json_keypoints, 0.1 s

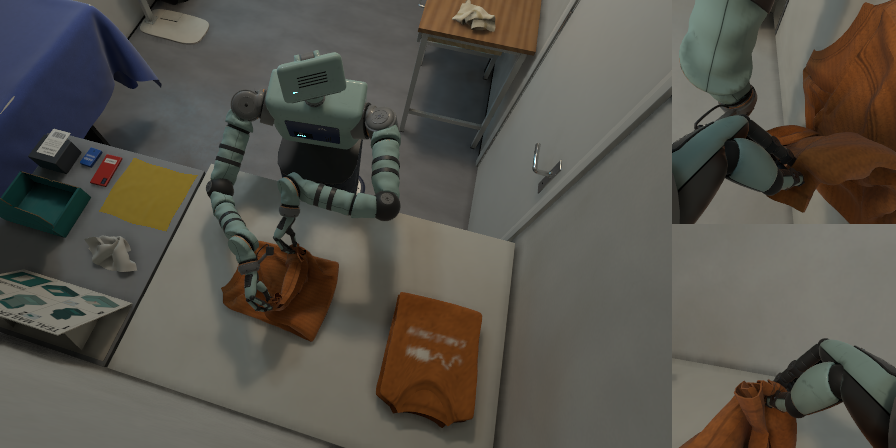R 742 -9 148, 38 68 -63, 92 -20 34, 0, tips 12 30 105, 18 43 106, 3 42 106. L 552 16 148, 43 50 -75, -79 60 -5, 2, tips 13 -27 105, 18 -41 105, 1 -42 106. Base. Camera 969 228 1315, -41 -7 -91, -18 98 1
{"right": {"points": [697.4, -90.6, 223.6, 733.3, -6.8, 144.9, 751.7, -10.7, 151.7], "thumb": [12.3, 29.9, 104.9], "index": [17.8, 42.6, 105.6], "middle": [3.5, 42.3, 106.1]}, "left": {"points": [500.1, -44.4, 237.7, 543.0, 22.4, 147.1, 560.3, 9.3, 148.2], "thumb": [12.8, -27.2, 105.4], "index": [17.9, -41.5, 105.3], "middle": [1.4, -41.6, 105.7]}, "base": [0.0, 0.0, 0.000]}

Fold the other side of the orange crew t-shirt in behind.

{"right": {"points": [697.2, -100.8, 213.0, 732.3, -16.7, 134.3, 750.8, -20.9, 140.6], "thumb": [14.8, 54.5, 94.1], "index": [15.9, 25.2, 97.5], "middle": [4.0, 33.7, 101.4]}, "left": {"points": [499.3, -55.4, 227.4, 542.9, 12.0, 137.7, 558.8, -0.1, 138.5], "thumb": [15.6, -54.2, 94.4], "index": [15.2, -25.3, 97.2], "middle": [3.8, -32.5, 100.7]}, "base": [0.0, -0.1, 0.000]}
